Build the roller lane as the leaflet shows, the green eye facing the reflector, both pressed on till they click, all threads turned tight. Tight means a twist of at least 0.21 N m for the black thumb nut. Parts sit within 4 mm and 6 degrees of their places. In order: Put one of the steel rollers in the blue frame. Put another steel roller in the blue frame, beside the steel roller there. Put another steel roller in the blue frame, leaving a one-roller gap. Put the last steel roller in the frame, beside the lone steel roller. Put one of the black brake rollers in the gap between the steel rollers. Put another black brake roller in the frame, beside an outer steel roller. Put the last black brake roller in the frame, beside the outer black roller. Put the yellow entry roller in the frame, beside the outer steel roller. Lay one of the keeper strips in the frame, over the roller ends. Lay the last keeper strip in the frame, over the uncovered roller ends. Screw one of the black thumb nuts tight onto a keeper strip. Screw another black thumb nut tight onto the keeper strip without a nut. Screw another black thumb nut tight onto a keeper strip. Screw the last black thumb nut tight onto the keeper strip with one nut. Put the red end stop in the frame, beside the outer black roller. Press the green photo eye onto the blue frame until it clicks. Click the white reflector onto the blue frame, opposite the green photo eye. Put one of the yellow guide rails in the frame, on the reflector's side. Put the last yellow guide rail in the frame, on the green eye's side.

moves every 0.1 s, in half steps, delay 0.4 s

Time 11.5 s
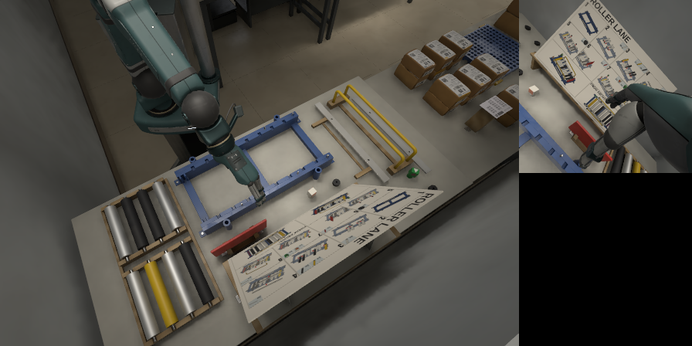C564 R486653318500600500562500422096t515488623i521606624m504606625e413569402

R500458500e500458500
R500456500e499458502
R499458502e500458500
R500458500e500458500
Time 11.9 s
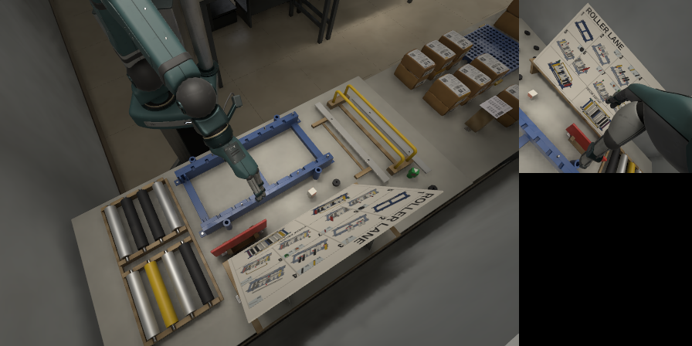C564 R486645318500600500562500422096t515488623i521606624m504606625e413561402

R500460500e500458500
R500460500e500458500
R498460499e500458500
R498464499e501458498
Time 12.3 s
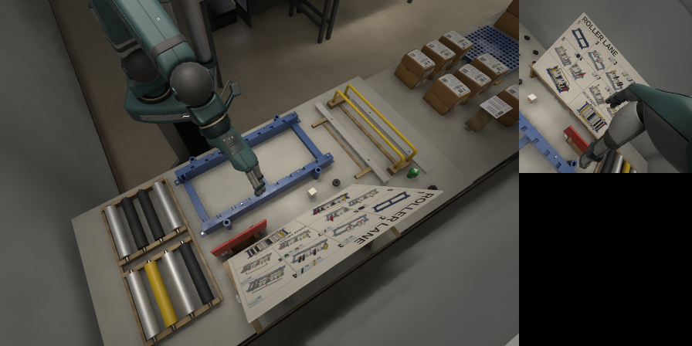C564 R486635318501600500562500422096t515488623i521606624m504606625e413552402

R500474500e502462496
R500486500e502478496
hold
hold
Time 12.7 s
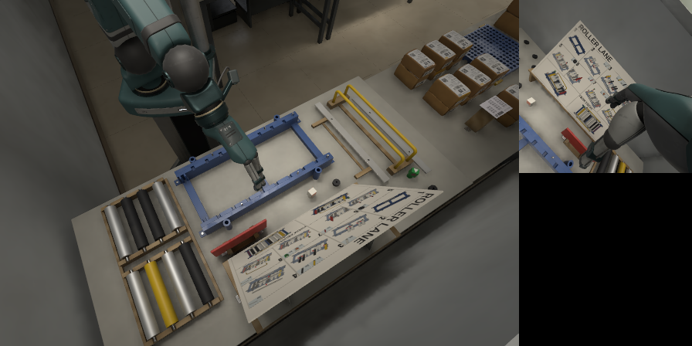C564 R486627318501600500562500422096t515488623i521606624m504606625e413543402

hold
hold
R496498500
R470500498500506500500
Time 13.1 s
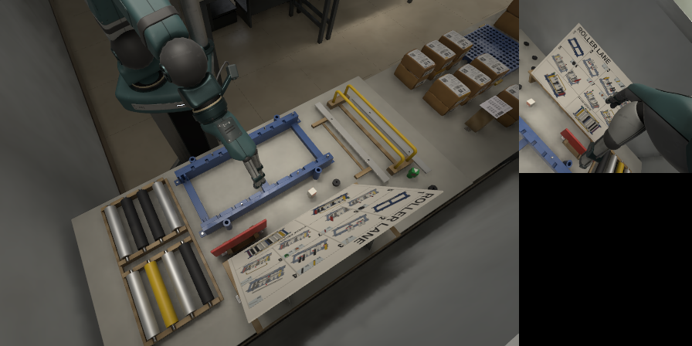C564 R486626318500600500562500422096t515488623i521606624m504606625e413540401

R437500495500512500500
R403498493500520500500
R378498489500526500500
R365498487500530500500
R363500486500532500500
